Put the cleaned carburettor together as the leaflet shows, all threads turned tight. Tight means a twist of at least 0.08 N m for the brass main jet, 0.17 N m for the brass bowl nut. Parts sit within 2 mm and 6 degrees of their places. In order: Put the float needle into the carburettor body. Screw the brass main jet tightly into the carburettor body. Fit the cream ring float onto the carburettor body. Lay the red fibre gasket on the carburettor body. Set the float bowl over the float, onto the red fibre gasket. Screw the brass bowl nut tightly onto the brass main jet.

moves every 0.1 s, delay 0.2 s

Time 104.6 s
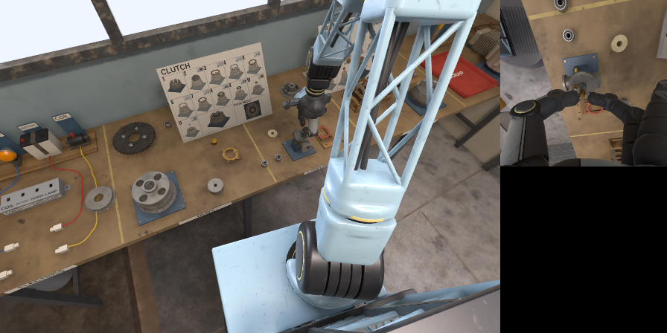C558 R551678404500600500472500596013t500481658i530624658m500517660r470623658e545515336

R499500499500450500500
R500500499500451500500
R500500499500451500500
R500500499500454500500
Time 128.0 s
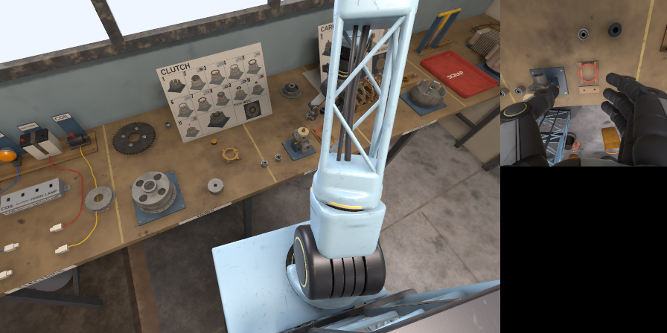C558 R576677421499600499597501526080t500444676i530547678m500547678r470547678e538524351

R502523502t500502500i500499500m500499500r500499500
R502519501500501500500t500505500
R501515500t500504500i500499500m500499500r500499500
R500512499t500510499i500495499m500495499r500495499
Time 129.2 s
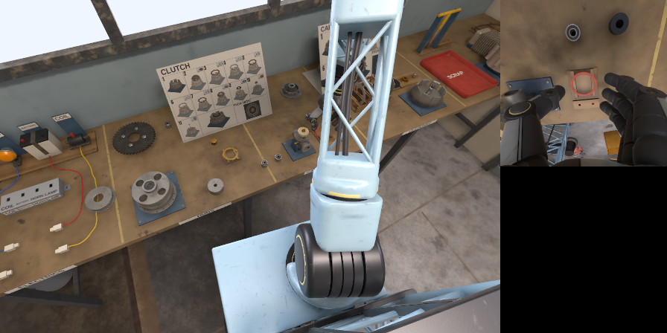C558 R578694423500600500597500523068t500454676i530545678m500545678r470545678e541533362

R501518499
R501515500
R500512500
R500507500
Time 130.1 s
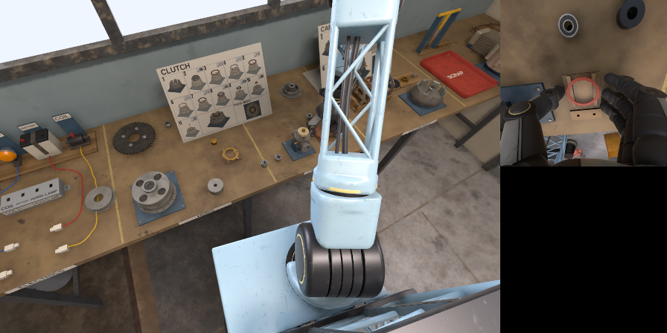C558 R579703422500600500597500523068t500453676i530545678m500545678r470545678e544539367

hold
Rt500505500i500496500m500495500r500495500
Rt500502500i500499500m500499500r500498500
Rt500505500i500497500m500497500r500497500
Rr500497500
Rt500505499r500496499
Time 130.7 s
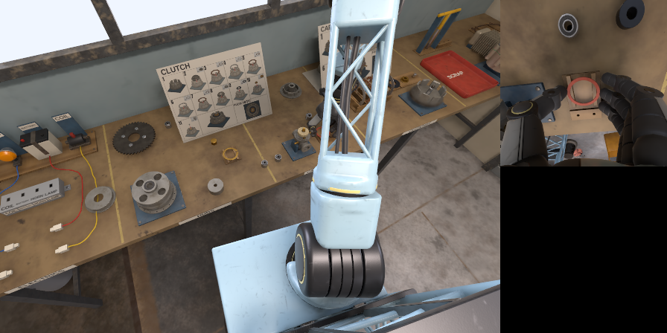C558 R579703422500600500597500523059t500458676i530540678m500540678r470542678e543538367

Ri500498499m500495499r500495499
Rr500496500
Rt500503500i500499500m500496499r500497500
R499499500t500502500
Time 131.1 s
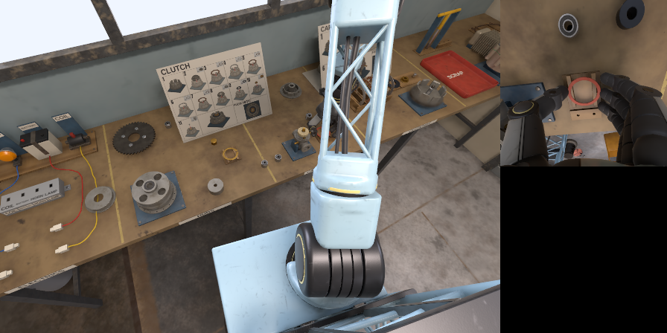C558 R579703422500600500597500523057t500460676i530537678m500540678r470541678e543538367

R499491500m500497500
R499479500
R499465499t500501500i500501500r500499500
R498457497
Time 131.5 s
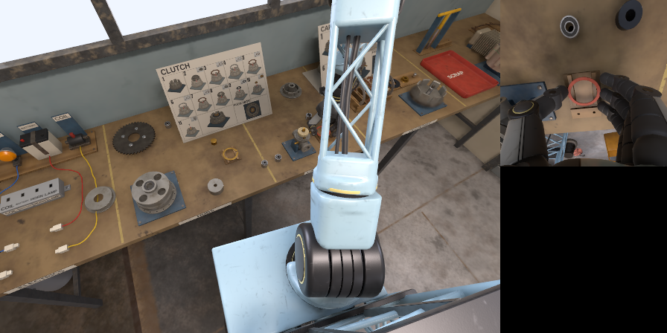C558 R578699422500600500597500524057t500460676i530537678m500540678r470538678e542536365

R494452495m500497499
R488451492t500501500
R480456486m500498500
R473464481
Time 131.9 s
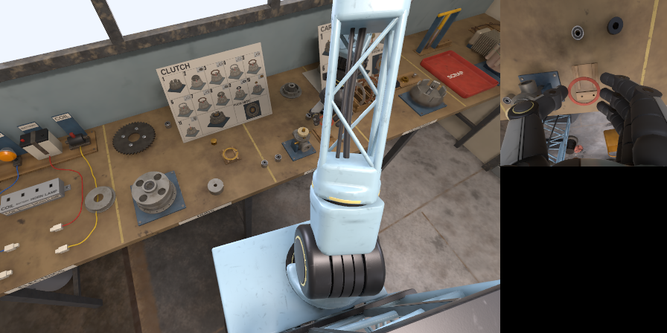C558 R576682421500600500597500523057t500459676i530537678m500540678r470538678e539527355

R465479476t500501500r500501500
R462492473
R464501475
R470505479
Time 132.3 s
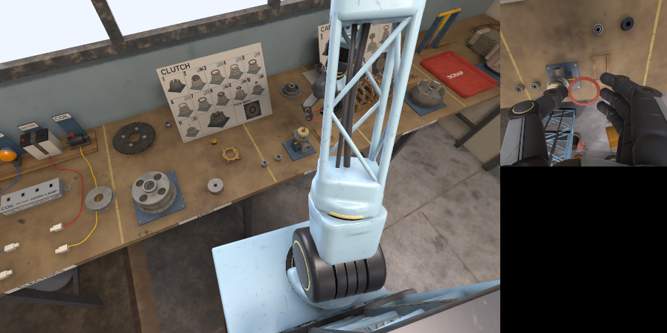C558 R563669412500600500597500523058t500459676i530537678m500540678r470539678e532517340

R479509485
R487510491
R494507496
hold
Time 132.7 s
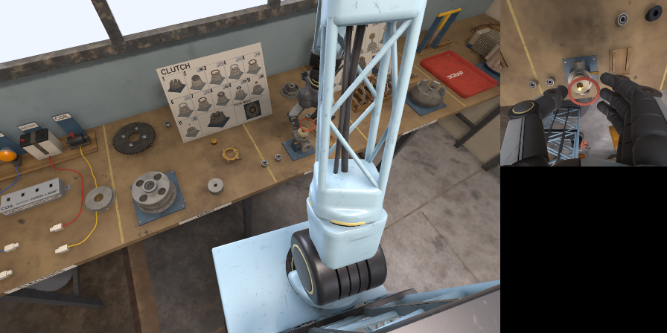C558 R552672404500600500597500523058t500459676i530537678m500540679r470539678e527514334

hold
hold
R499504500
R499509500
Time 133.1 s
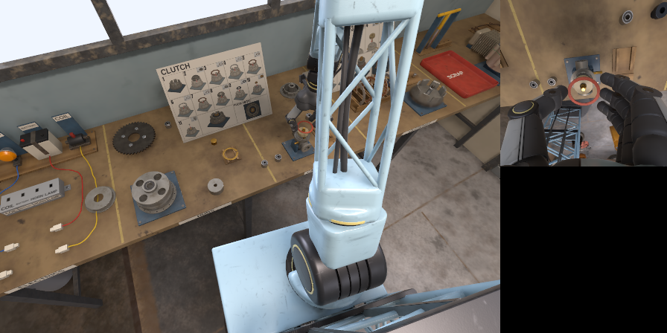C558 R551673404500600500597500523058t500459676i530537678m500540679r470539678e527514334

R500512500
R500513500
R500514499
R500513500
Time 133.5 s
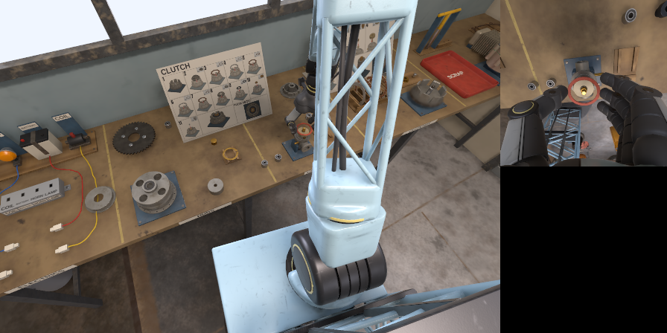C558 R551677404500600500597500523058t500459676i530537678m500540679r470539678e527516338

R501512500
R500512500
R500510499
R500507500
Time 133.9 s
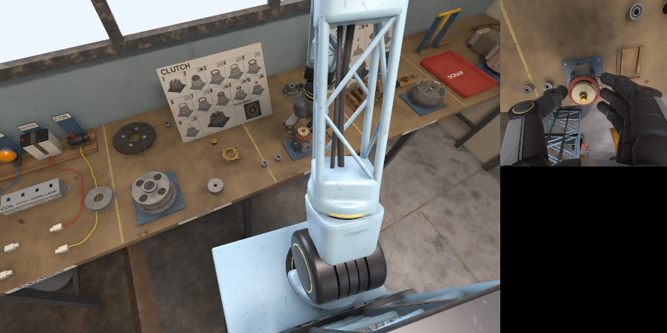C558 R551683404500600500597500523058t500459676i530537678m500540679r470539678e527519342

R500504500
hold
hold
hold
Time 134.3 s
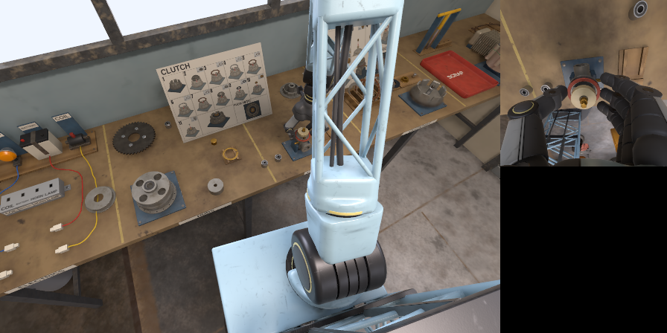C558 R551685404500600500597500523058t500459676i530537678m500540678r470539678e527520344

hold
hold
R499501500
hold
hold
R500500500
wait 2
R500500501
R499500501
hold
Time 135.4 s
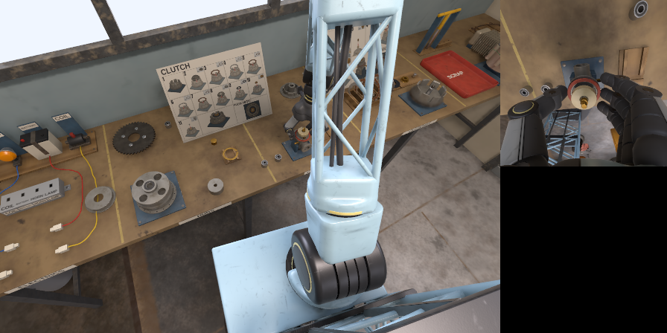C558 R551685404500600500597500523058t500459676i530537678m500540679r470539678e527520344

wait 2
Rt500501500m500499500
Rt500499500m500499500
Ri500501500m500501500
Rr500501500
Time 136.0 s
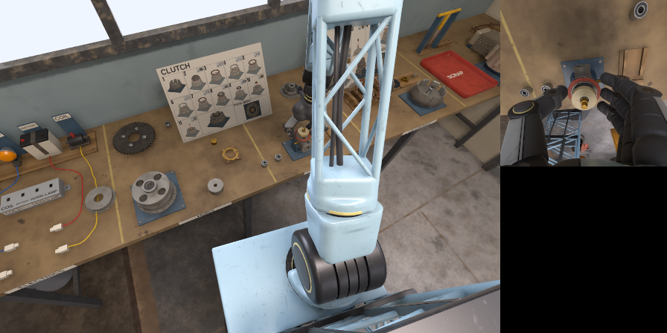C558 R550685404500600500597500523059t500459676i530537678m500541679r470539678e527520344

Rt500498500i500502500m500501500r500502500
Rt500498500i500502500m500502500r500503500
Rt500494500i500506500m500506500r500506500
Rt500495500i500506500m500504500r500504500
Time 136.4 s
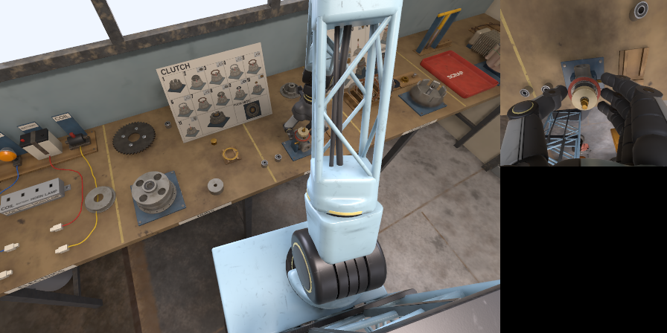C558 R550685404500600500597500523061t500458676i530539678m500542679r470540678e527520344

Rm500502500
Rm500499499
hold
hold
R500490500t500499500i500501500m500501500r500502500
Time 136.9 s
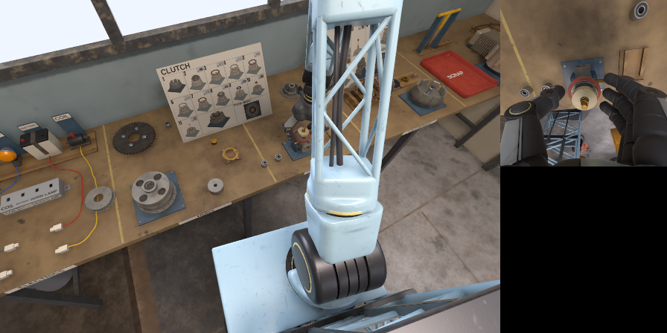C558 R550685404500600500597500523069t500453676i530544678m500545678r470544678e527520344

R499478499
R491468494
R480464489
R468471482500499500500
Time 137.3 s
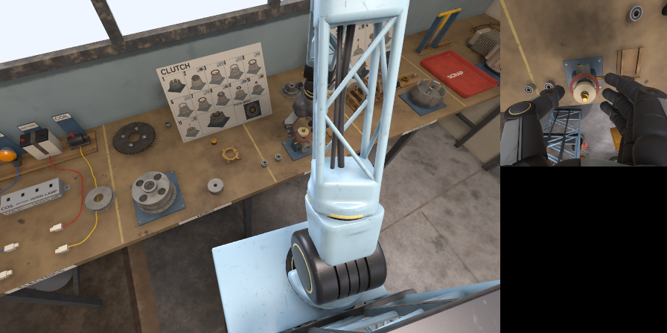C558 R550679404500600500597500523069t500453676i530545678m500545678r470546678e527517340

R460481477
R455490474
R454495474
R454498473
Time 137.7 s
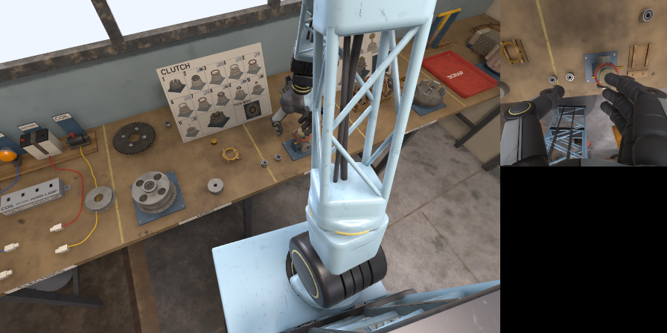C558 R535668396500600501597500524070t500453676i530545678m500546678r470546678e523510324

R454500473
R453500473500499501500
R453500473
R454499473
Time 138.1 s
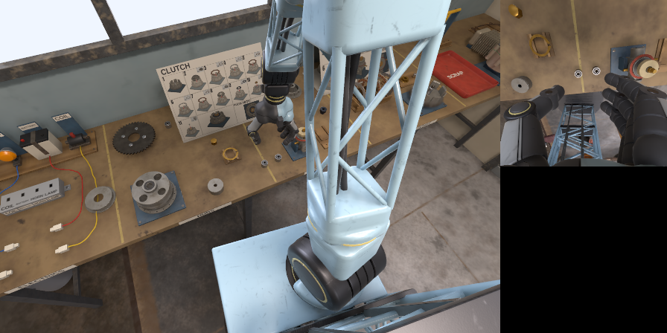C558 R515667384501600501597499524070t500453676i530545678m500546678r470546678e519507314

R454500473
R454501474499499501500
R454502473
R455507473
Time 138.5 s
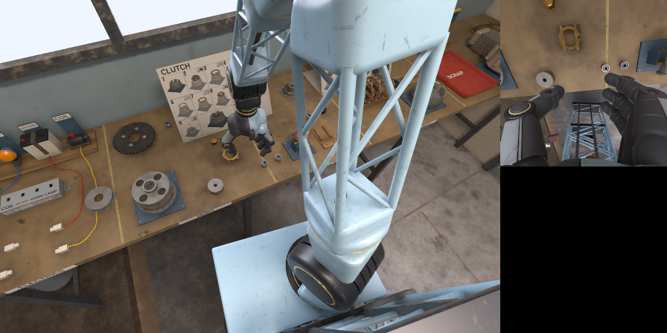C558 R492667372500600501597499525070t500453676i530545678m500546678r470546678e514505305

R457514474
R462525478
R469534482
R479537488
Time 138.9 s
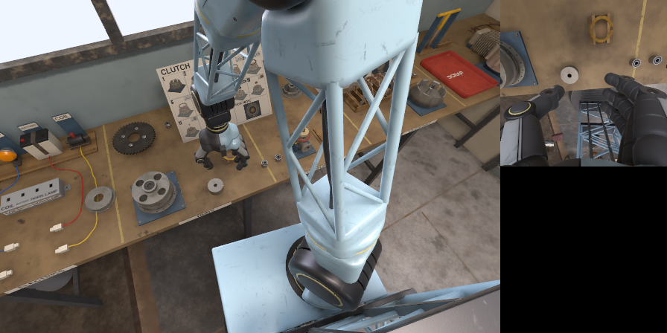C558 R474673361500600501597499525070t500453676i530545678m500546678r470546678e504508305

R488536493
R495530497
R499522499
R500511500
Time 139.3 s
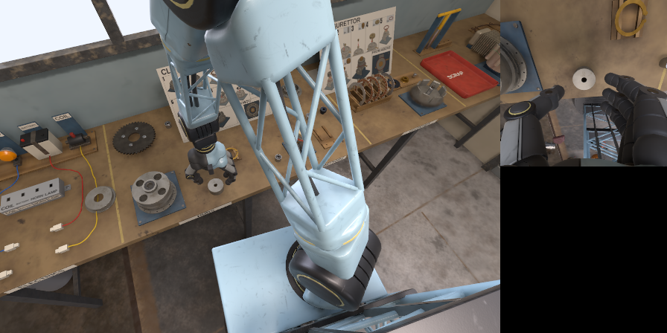C558 R467688357500600500597500526070t500453676i530545678m500546678r470546678e491515314

hold
hold
hold
R501510502
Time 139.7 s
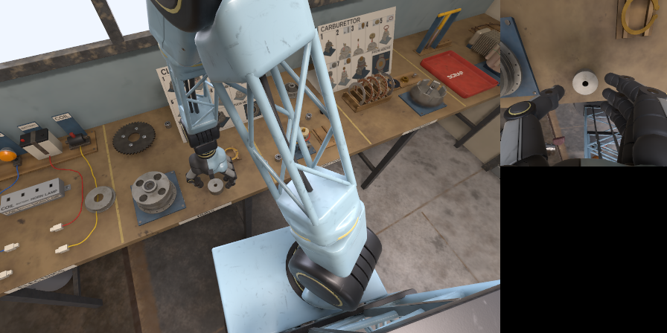C558 R467691358500600500597500526070t500453676i530545678m500546678r470546678e490516316

R501519502
R500522502
R501520501
R501516500
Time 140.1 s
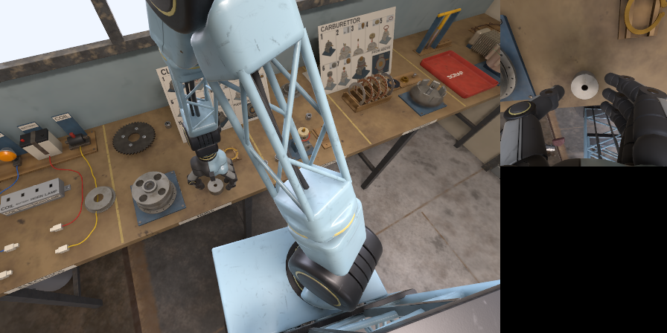C558 R467698358500600500597500526070t500453676i530545678m500546678r470546678e487520322

R500512500
R500506500
hold
hold
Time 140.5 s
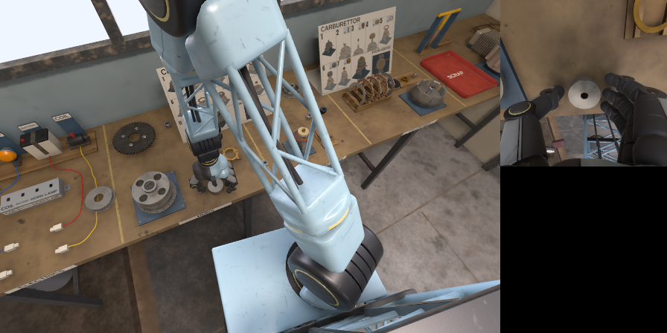C558 R467703358500600500597500526070t500453676i530545678m500546678r470546678e484523326

hold
Rt500502500i500498500m500498500r500498500
Rt500505500i500495500m500495500r500495500
Rt500509500i500492500m500492500r500492500
Rt500511500i500489500m500489500r500490500
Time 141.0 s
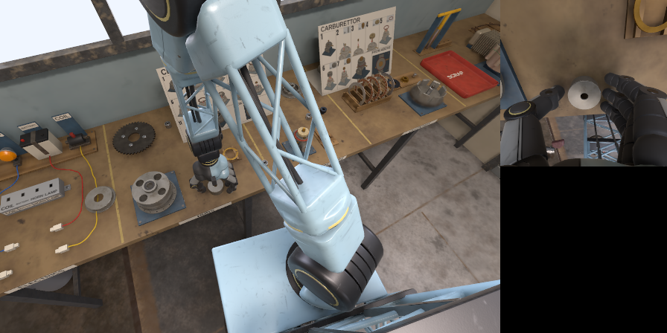C558 R467703358500600500597500526069t500453676i530544678m500545678r470545678e484524327

Rt500512500i500488500m500488500r500489500
Rt500508500i500488500m500493500r500488500
Rt500499499i500489500m500501499r500489500
Rt500504499i500501500m500497499r500501500
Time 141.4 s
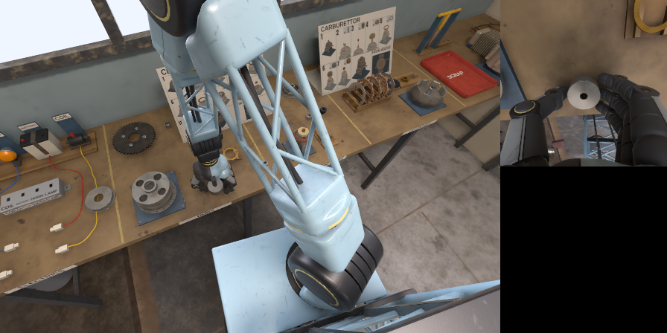C558 R467703358500600500597500526053t500462677i530530678m500538679r470532678e484524327

Rt500508498i500502500m500494499r500502500
Rt500513497i500500499m500491499r500501499
Rt500513497m500490499r500498499
Rt500512497i500496499m500488498r500497499
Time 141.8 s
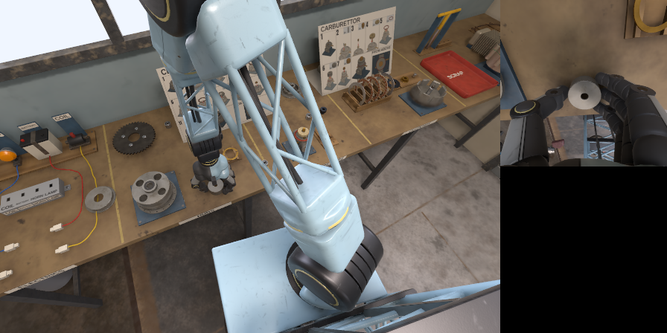C558 R467703358500600500597500526053t500463676i530529678m500539678r470530678e484524327

Rm500487498
Rm500486497
hold
R500499500
R500491500
R500481500500499500500
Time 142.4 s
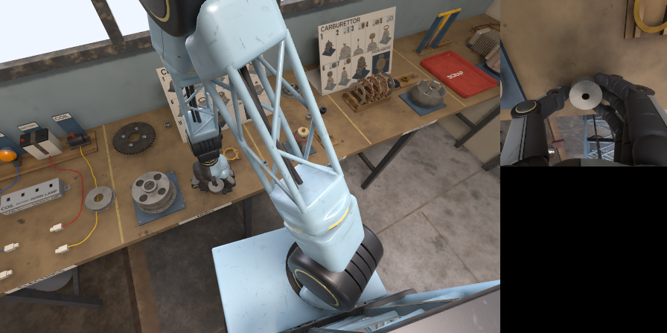C558 R467703358500600500597500526052t500465676i530526677m500540679r470528677e484524327

R501469500500497500500
R504460501500494499500e526476471
R508454504500489499500e535475471
R513453507500485500500e539477473
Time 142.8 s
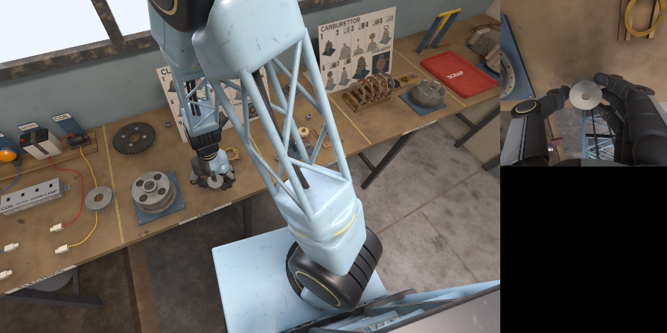C558 R468691358500600500595500530052t500465675i530526677m500540679r470528677e492516317

R519457511500481500500
R526462515500479500500
R533471519500477499500
R539480522500476499500
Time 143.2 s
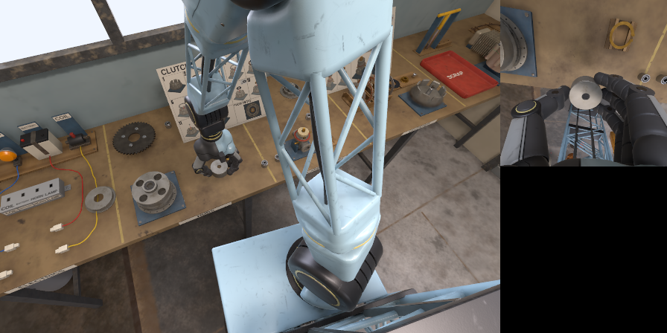C558 R476672363499600501584500554052t500465675i530526677m500540679r470528677e509507307

R541489524500476499500
R543495524500475499500
R543499524500474499500
R543500524500474499500
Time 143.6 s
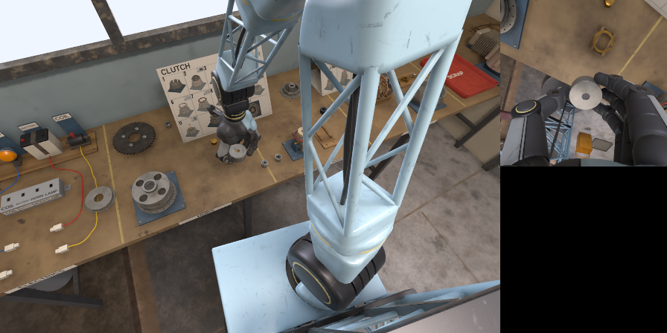C558 R491666371500600500563500578052t500465675i530526677m500540679r470528677e517505306

R543500524500474499500
R543500524501474499500
R543500524501474499500
R544500524500475499500
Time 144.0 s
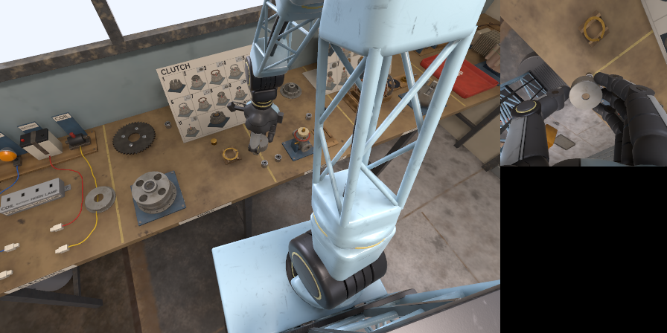C558 R510666381500600500528500596052t500465675i530526677m500540679r470528677e524505311

R544500525500476499500
R544500525501478500500
R543500524501479500500
R541502522500481499500
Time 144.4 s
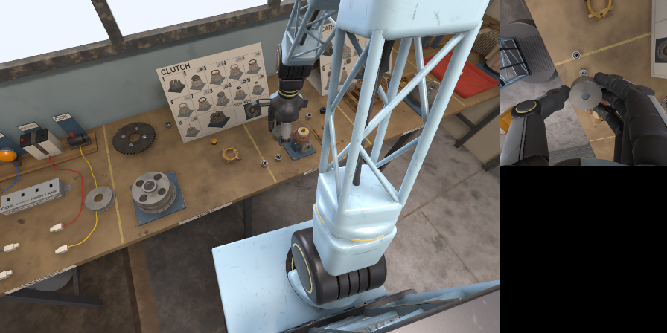C558 R529666391500600500491500600052t500465675i530526677m500540679r470528677e530507318

R537504520500485499500
R531505518501489499500
R523507513501494499500
R515508508
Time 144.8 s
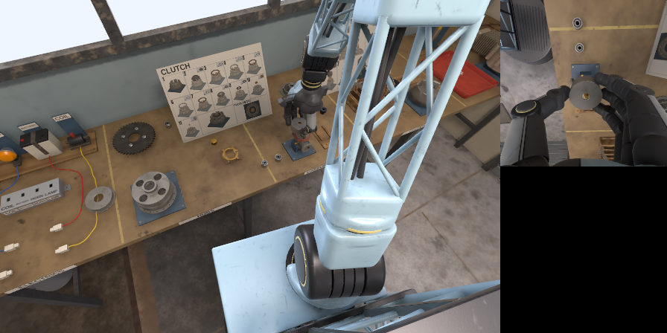C558 R548668401499600500464500593052t500465675i530526677m500540679r470528677e538510327

R507506504
hold
hold
hold
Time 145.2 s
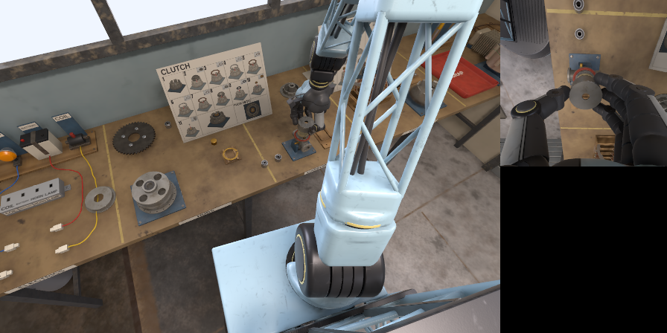C558 R552670403500600500463500593052t500465675i530526677m500540679r470528677e540512330

R500504499
R500509499
R500512500
R500512500
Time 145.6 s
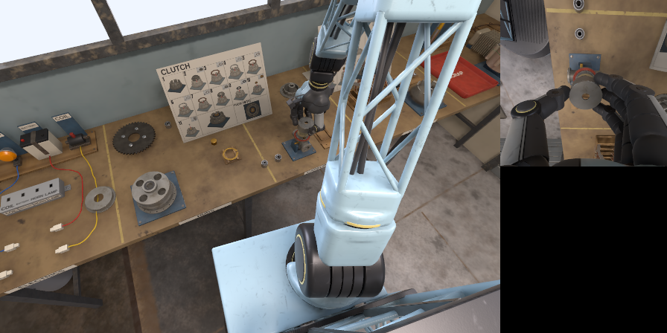C558 R552672403500600500463500593052t500465675i530526677m500540679r470528677e540512332

R500512499
R500511499
R500510500
R500507500
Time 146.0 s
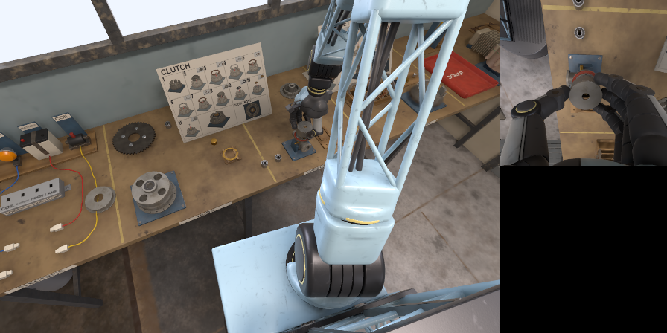C558 R552677403500600500463500593052t500465675i530526677m500540679r470528677e540514335

hold
R500501500
hold
hold
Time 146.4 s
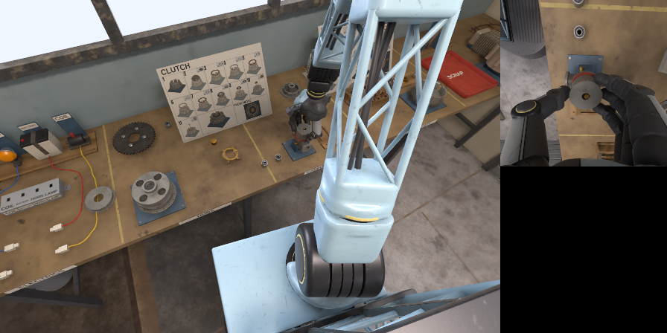C558 R552679403500600500463500593052t500465675i530526677m500540679r470528677e540515337

R500500500
R500502500
R500504500
R500505500
R500506500
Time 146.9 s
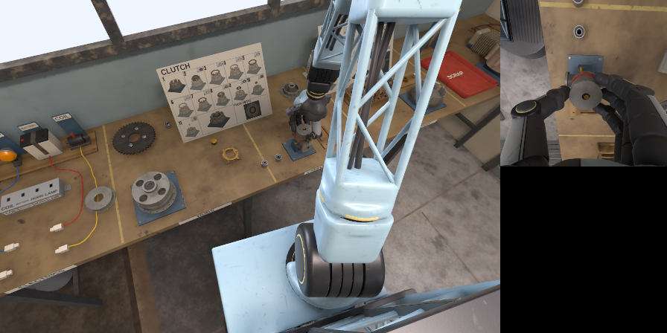C558 R552680403500600500463500593052t500465675i530526677m500540678r470528677e540516338

R500508500
Rt500510499i500498499m500485498r500498500
hold
hold
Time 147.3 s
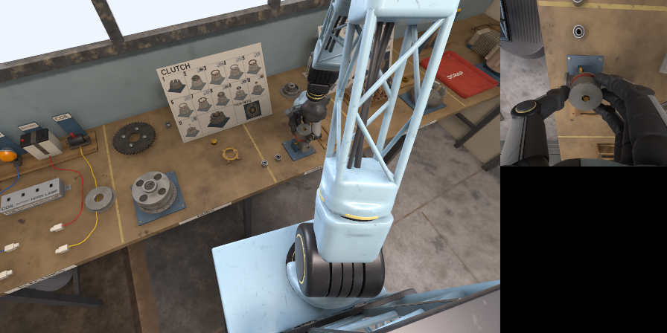C558 R552681403500600500463500593052t500465675i530526677m500540678r470528677e540516339

R500501499501500497500
R499498499502500494500
R498498499502500495500
R498499500
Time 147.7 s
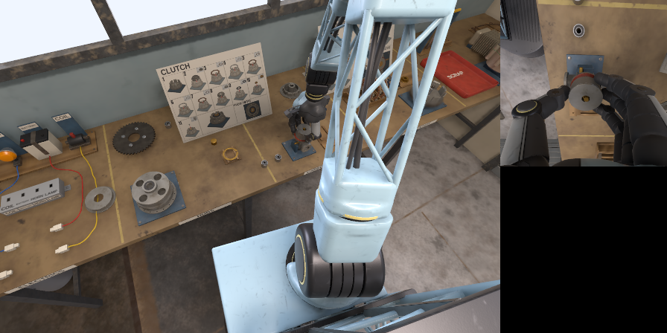C558 R551681403503600502463500593052t500465676i530526677m500540678r470527677e539516338

R500502500
R500504500
R499505500
R500505500
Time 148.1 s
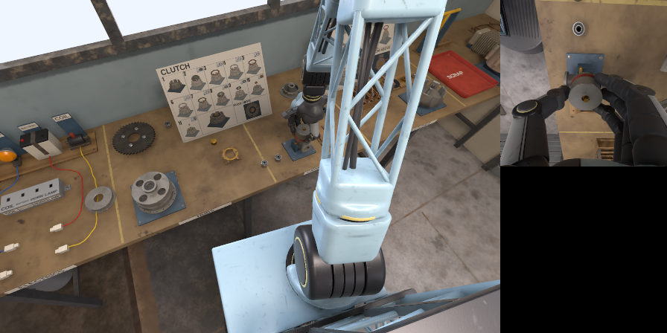C558 R551681403506600503463500593052t500465676i530526677m500540679r470527677e536516338

R500503500
hold
hold
R500501500m500486498r500500499
Rt500501502i500509503m500495501r500513503
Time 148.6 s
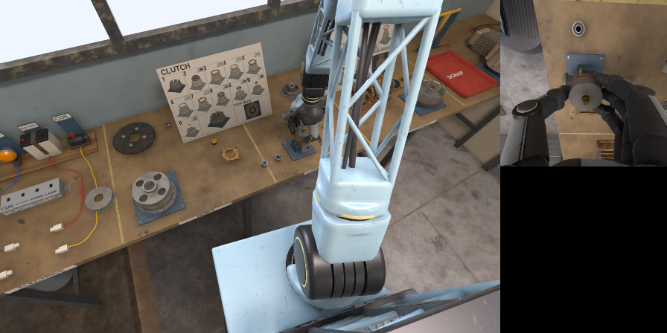C558 R551683403506600503463500593052t500465676i530526677m500540679r470527677e536516339

Rt500480506i500541506m500516505r500537506
Rt500456504i500578493m500532503r500573495
Rt500451499i500583478m500547498r500579480
Rt500463495m500535495r500558475
Rt500478494m500520495
